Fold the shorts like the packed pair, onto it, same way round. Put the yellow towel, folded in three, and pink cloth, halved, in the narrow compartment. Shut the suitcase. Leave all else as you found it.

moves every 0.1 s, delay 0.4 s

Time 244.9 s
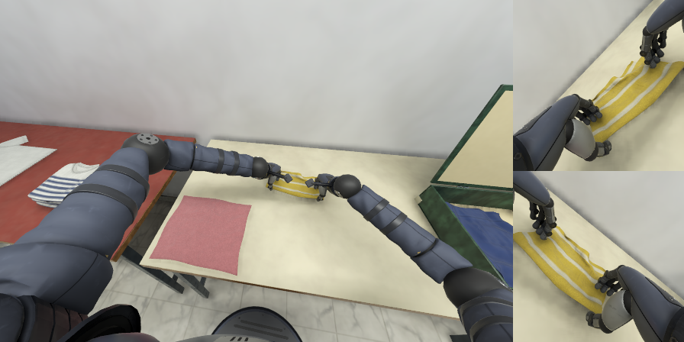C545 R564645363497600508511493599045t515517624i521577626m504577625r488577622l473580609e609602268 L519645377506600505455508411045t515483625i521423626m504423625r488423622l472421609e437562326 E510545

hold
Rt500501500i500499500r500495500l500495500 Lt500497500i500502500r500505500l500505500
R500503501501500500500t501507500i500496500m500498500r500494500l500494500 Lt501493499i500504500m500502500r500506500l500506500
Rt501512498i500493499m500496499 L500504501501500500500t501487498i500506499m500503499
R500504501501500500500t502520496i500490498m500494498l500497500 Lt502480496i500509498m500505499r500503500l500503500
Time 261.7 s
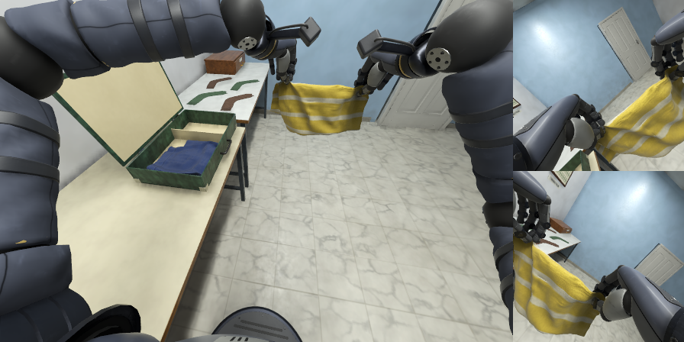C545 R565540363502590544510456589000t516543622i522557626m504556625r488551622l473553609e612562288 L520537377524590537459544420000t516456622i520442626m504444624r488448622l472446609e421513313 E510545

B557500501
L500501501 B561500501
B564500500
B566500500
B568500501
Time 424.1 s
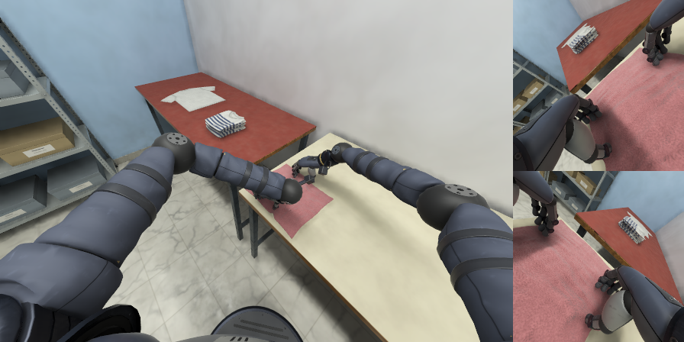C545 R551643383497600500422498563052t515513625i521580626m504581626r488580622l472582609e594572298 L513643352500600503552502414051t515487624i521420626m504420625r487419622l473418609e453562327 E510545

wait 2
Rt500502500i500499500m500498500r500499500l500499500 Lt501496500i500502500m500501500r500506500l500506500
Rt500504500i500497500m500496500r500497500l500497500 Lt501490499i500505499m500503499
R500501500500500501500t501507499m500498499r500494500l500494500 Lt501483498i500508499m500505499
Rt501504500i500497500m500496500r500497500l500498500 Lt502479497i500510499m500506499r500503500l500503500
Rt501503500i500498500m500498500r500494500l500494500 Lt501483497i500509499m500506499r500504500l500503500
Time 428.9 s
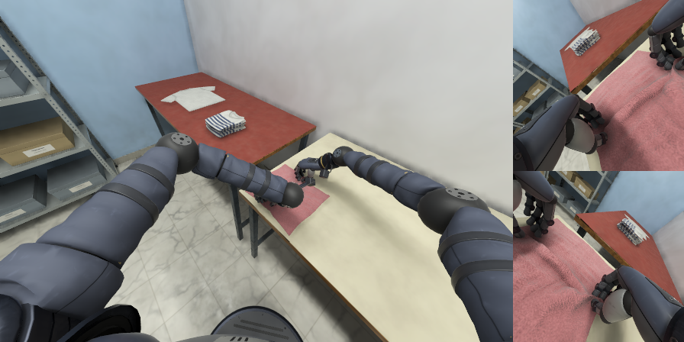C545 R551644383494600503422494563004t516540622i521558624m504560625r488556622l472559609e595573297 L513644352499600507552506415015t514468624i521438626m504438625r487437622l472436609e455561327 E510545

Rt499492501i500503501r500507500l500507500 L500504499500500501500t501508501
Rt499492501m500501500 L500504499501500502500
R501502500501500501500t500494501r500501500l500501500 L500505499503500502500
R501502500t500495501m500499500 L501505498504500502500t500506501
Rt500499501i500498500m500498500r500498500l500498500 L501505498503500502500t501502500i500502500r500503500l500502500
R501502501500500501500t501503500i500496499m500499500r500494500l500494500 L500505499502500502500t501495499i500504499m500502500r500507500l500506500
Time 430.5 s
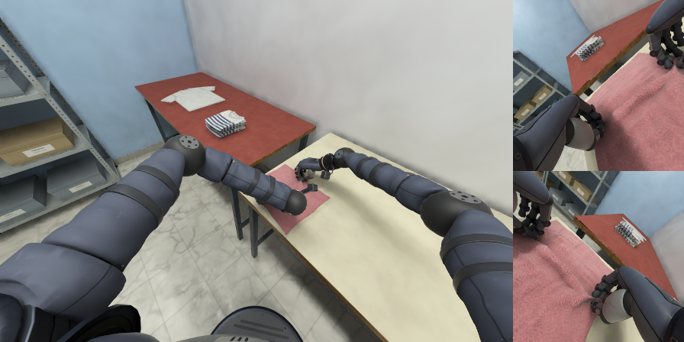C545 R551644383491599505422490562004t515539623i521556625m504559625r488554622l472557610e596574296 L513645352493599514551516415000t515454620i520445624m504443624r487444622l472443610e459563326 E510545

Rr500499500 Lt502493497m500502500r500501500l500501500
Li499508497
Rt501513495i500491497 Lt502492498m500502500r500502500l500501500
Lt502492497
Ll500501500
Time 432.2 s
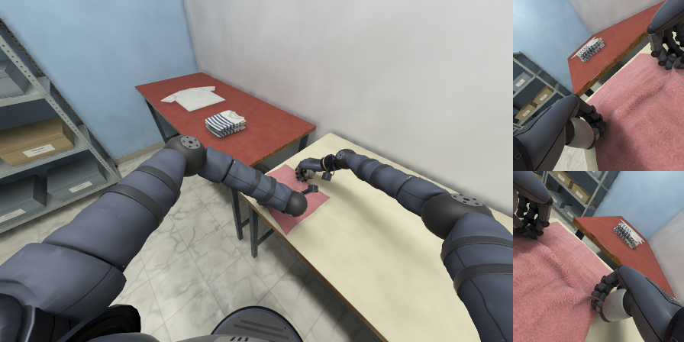C545 R551644383489599507423487562000t516541623i522556625m504556624r488552622l472554610e597575295 L513644352493598516551517416000t515453621i521445625m504447624r487448622l473446609e459563326 E510545

Rt501516494i499489496l500499500 L500497500498500499500t500502500i500497500m500498500r500497500l500498500
Rr500499500 L501497500498500498500t500503499i500494500m500494500r500494500l500494500
L501497499497500498500t500500499i500497500m500497500r500497500l500497500
L501497499497500499500t500505500i500493500m500493500r500493500l500493500
L501498500497500499500t500502500i500497500m500497500r500497500l500497500
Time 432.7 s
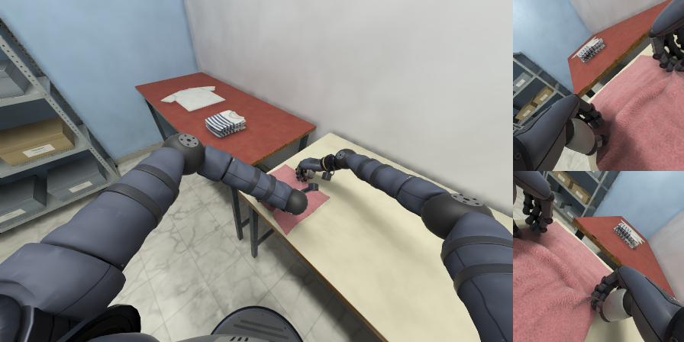C545 R551644383489599507423487562000t516541623i521555625m504555625r488551622l472553610e597575295 L513642352493599515551517416019t515472625i521438625m504438625r487438622l472435610e458561326 E510545

L501499500498500498500t500506500i500494500m500494500r500494500l500494500
L501500499498500498500t500503500i500498500m500498500r500498500l500498500
L501501498498500499500t500506500i500494500m500494500r500494500l500494500
L501502498498500499500t500503500i500497500m500497500r500497500l500497500
L501502499498500499500t500506500i500494500m500494500r500494500l500494500
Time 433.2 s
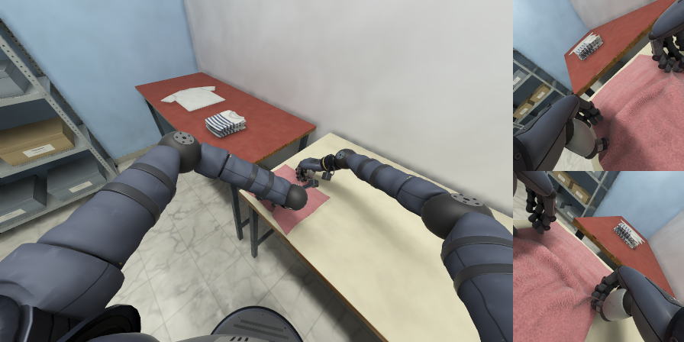C545 R551644383489599507422487562000t516541623i521556625m504555625r488550622l472552610e597575295 L513641352495599511551512415029t515475624i521431625m504431625r487431622l472429610e456561327 E510545

L501502499497500499500t500503500i500498500m500498500r500498500l500498500
L501502499497500499500t500506500i500495500m500495500r500495500l500495500
L500502499498500499500i500496500
L500503500499500499500
L500504500
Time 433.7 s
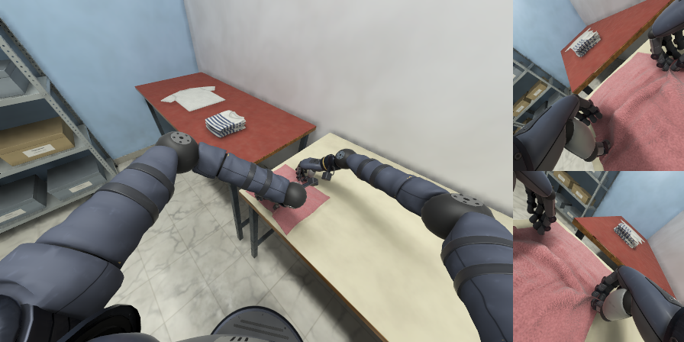C545 R551644383489599507422487562000t516541623i521556626m504555625r488550622l472552610e597575295 L514641351498600507552506415043t515482624i521424625m504424625r487424622l472422610e455561327 E510545

L500505500
L500505500
L500504500
L500504500t501500500e501498500
hold
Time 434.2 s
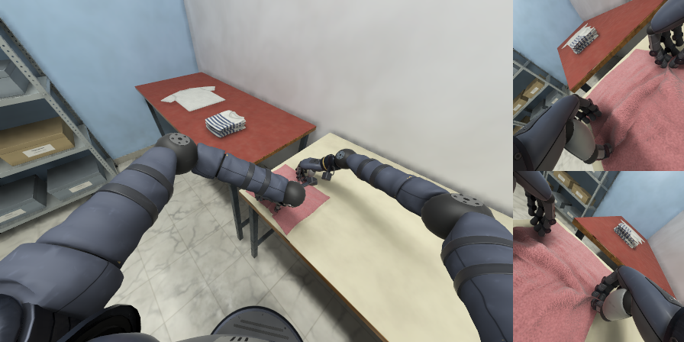C545 R551644383489599507422487562000t516541623i521556626m504555625r488550622l472552610e597575295 L514643350500600503552503414053t514488624i521419625m504419625r487419622l472417610e454562327 E510545

Lt501498500r500502500l500501499
Lt501494500i500503500m500501500r500506500l500506499
Lt501497500m500503500r500502500l500501500
L499503501501500501500t501494500m500502500r500504500l500504500
Lt501498500i500502500m500502500r500500499l500501500
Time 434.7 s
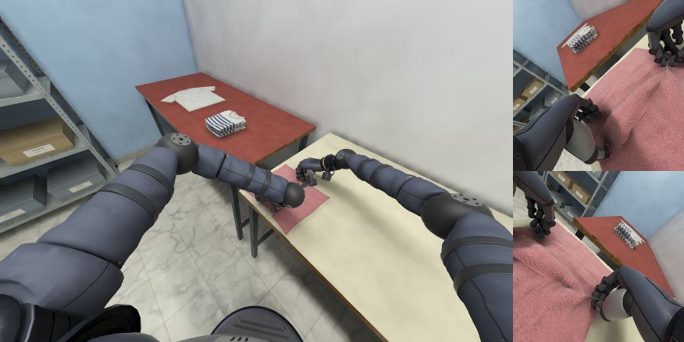C545 R551644383489599507422487562000t515541623i521556626m504555625r488550622l472552610e597575296 L514644350501600503552502414054t514488624i521419625m504419625r487419622l472417610e455562327 E510545

L499504501502499501500t501496500i500502500r500504500l500505500
Lt501490499i500505499m500503499
L499504500501500502500t501499500i500501500m501500500r500502500l500501500
Rm501494498 Lt501493500i500503500m500502500r500503500l500503500
Lt501499501r501500500l501500500
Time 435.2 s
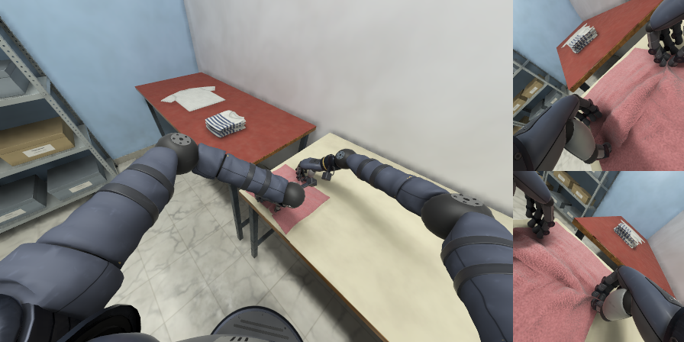C545 R551644383489599507423487562000t515541623i521556626m504555625r488550622l472552610e597575296 L514644350501600503551503414049t514486624i521422625m504421625r487424622l472422609e455562327 E510545

Rt502516493 L499504500501500501500t501497500i500501500m500501500r500502500l500502500
Rr500499500l500499500 L499504500502500501500t501490499i500504499m500503499r500503500l500502500
Lt500495500i500504500m500505500r500502500
Lr500501500
L499504501501500502500t500497501i500503501m500504501r500502500l500502500
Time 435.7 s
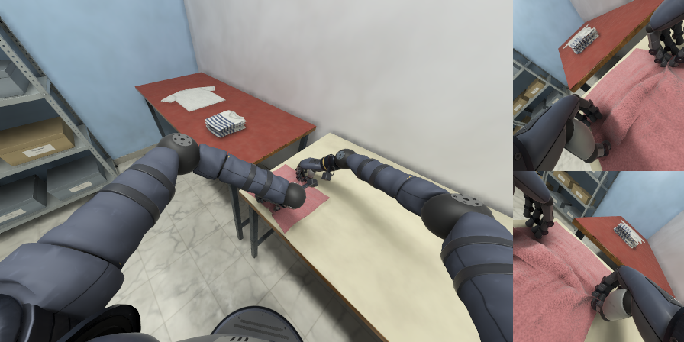C545 R551644383489599507423487562000t516541623i521556626m504555625r488550622l472552610e597575296 L514644350500600505552504415043t514483624i521426625m504424625r487427622l472426609e455562327 E510545

Lm500503500
L499505500501500501500i500501500
Lt501494499i500504499m500502499r500506500l500506500
L499505501501500501500t501497500i500500499m500501500r500500499l501500500
Lt501495499i500502500r500505500l501505500
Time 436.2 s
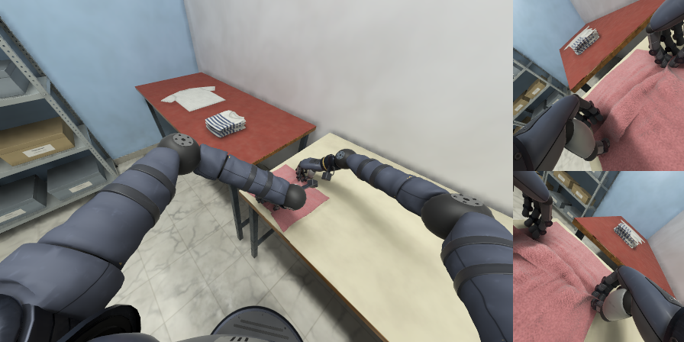C545 R551644383489599507422487562000t516541623i521556626m504555625r488549622l472551610e597575296 L514644350499600506552506415034t515479624i521430625m504429625r487429622l472427609e456562327 E510545

L499505501t501492499i500504500m500501500r500503500
Lt502488497i500506499m500502499l500504500
L498504501500500500500t501501501i500497500m500499500r500495500l500495500
L499504501498500499500t500506502m500499501
L499503501t499509503m500499501
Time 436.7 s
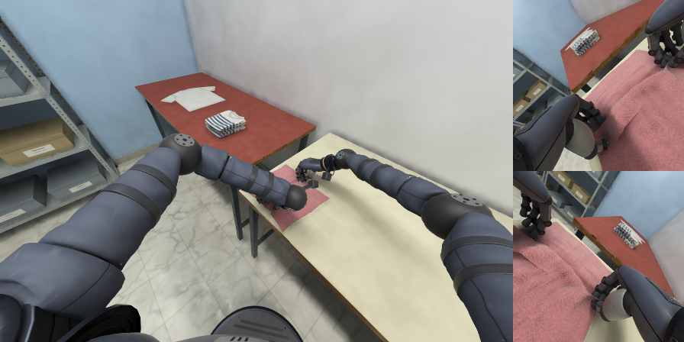C545 R551644383489599507423487562000t516541623i521556626m504555625r488549622l472551610e597575296 L515643350498600507552507415028t514476624i521433625m504432625r487434621l473431609e457562327 E510545

L500503500498500499500t499509502
L500503499497500499500t500510502
L500504499497501499500t500508502i500501501m500502500r500502500l500502500
Lt500506501i500501500
Lt500502501i500503500m500503500r500503500l500503500
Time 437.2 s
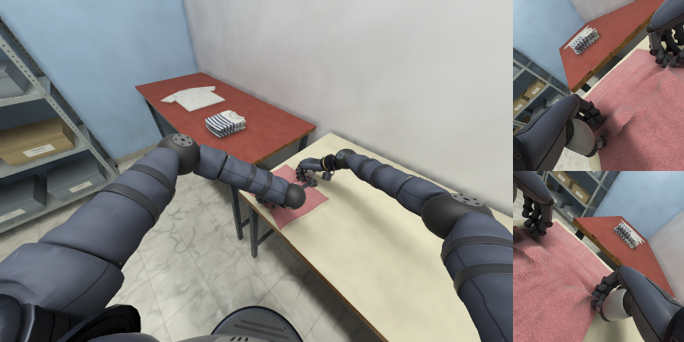C545 R551644383489599507422487562000t516541623i521556626m504555625r488549622l472551610e597575296 L514644351499600505552505415023t515470624i521432625m504432625r487431622l473429609e456562327 E510545

Lt500499500
L500504499500500501500t500498500i500503500m500502500r500502500l500503500
Lt500495499r500506500l500506500
L499504499501500501500t500497500i500502500m500503500r500503500l500503500
Lt500495498i500502499m500502499r500505500l500505500
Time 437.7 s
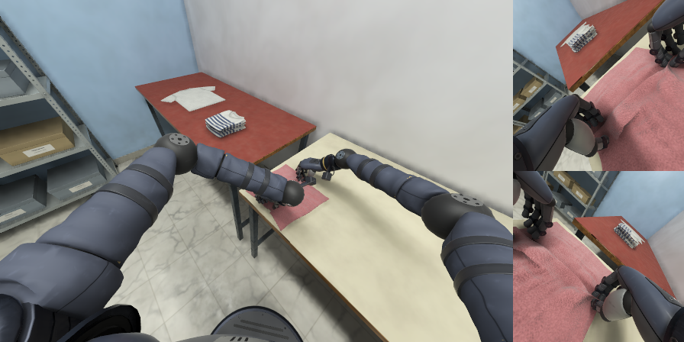C545 R551644383489599507422487562000t516541623i521556626m504555625r488549622l472551610e597575296 L514644351501600502552501414025t515473625i521433625m504434625r487433622l473431609e454562327 E510545

Lt500498500i500502500m500503500r500501500l500501500
L499504501501500501500t500497500m500501500r500504500l500504500
Lt501492498i500504499m500502499l500502500
Lt502484495i500508497m500504498r500503500l500503500
Lt502483494i500509497m500505498r500502500
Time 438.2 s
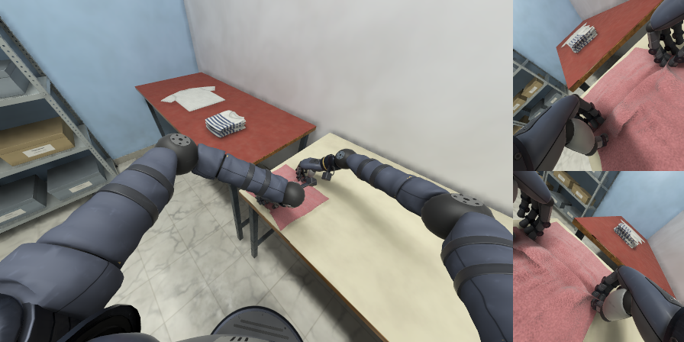C545 R551644383489599507422487562000t516541623i521556626m504555625r488549622l472551610e597575296 L515644350501600503552502414018t515470624i521436625m504437625r487438622l473436609e454562327 E510545

Lt501489496
Lt500494498i500505499
Lt500496499i499504499m500501500r500501500l500501500
Li499505499m500502500
L500501499501500501500r500501500l500502500
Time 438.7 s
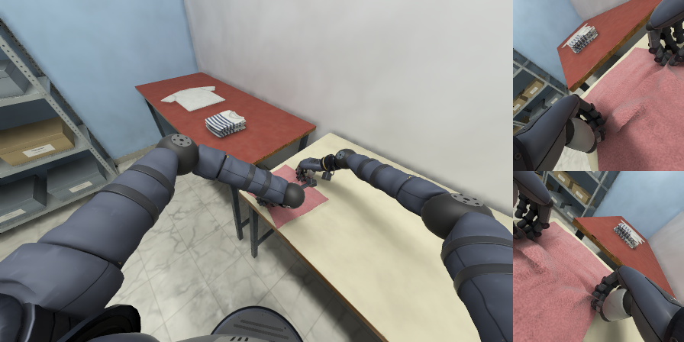C545 R551644383489599507422487562000t516541623i521556626m504555625r488549622l472551610e597575295 L514644350500600504552503414001t516458621i521442624m504441624r487443622l472441609e455562327 E510545

Lt500494498i500506499r500501500
L500501500502500501500t501491497i500507498m501503499r500501500
L501502500502500501500t501490496i500508497r500501500l500501500
L501502499502500501500t501489496m500504499r500502500
L500502499502500502500l500501500
hold
L500502500502500501500t501489496i499509497l500501500
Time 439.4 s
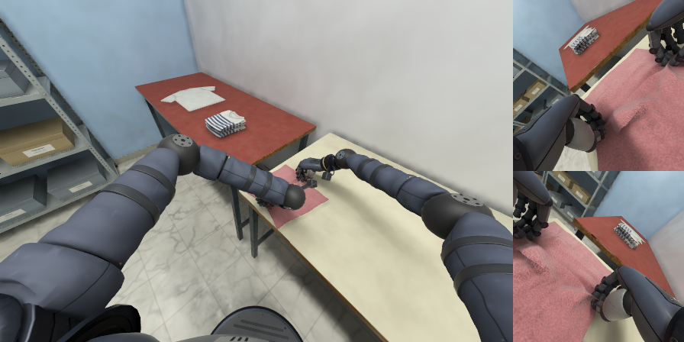C545 R551644383489599507422487562000t516541623i521556626m504555625r488549622l472551610e597575295 L514644350499600506552506415000t516458622i521443625m504443624r487445622l472443609e456562327 E510545

L500502500502500501500m501504499
L500502500502500501500
L500502500501500501500i499510497r500501500
Lt501488495m500504498l500501500
hold
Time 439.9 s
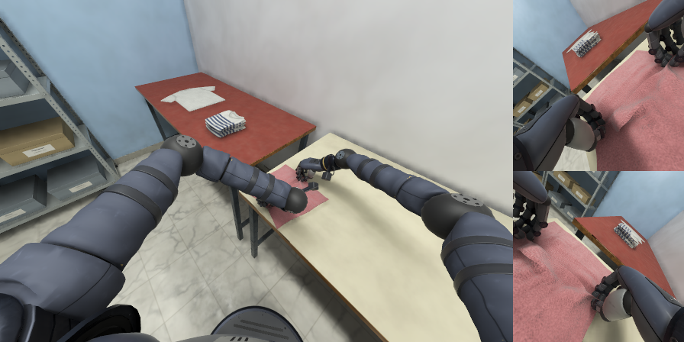C545 R551644383489599507422487562000t516541623i521556626m504555625r488549622l472551610e597575296 L514644350497600509552509415000t516457622i521442625m504443624r487447622l472444609e457563326 E510545

Li500510496m500505498
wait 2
R500500500 L500501500
R500498500 L500499500
R500495501 L500495500
R500491500 L500491500
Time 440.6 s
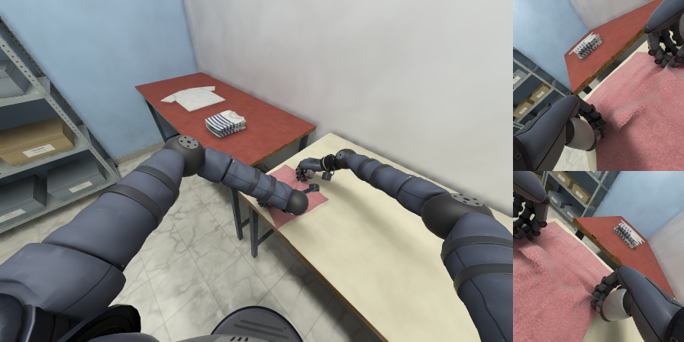C545 R551644383489599507422487562000t516541623i521556626m504555625r488549622l472551610e597575296 L514644350496599512551512415000t516457622i521442625m504444625r487448622l472446609e458563326 E510545

R500488500 L500488500
R500487500 L500487500e499489501
R500487500 L500487500
R500488500 L500488500
R500490500 L500490500
